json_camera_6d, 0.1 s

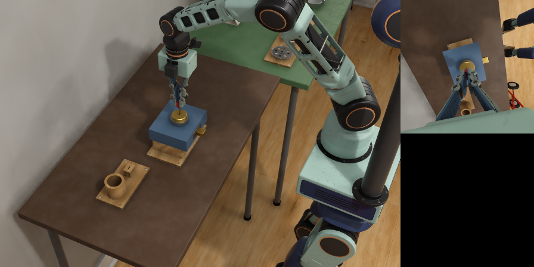R -64 -101 1648, 0 69 72, 91 30 -29, 5. Base. Camera 1299, 0 -70 -72
{"arm": {"position": [-0.064, -0.101, 1.648], "rotation": [0.420, -0.657, 0.625, 0.907, 0.301, -0.293], "gripper": 0.005}, "base": [0.000, 0.000, 0.000]}

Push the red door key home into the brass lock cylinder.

{"arm": {"position": [-0.064, -0.099, 1.650], "rotation": [0.421, -0.657, 0.626, 0.907, 0.302, -0.293], "gripper": 0.000}, "base": [0.000, 0.000, 0.000]}
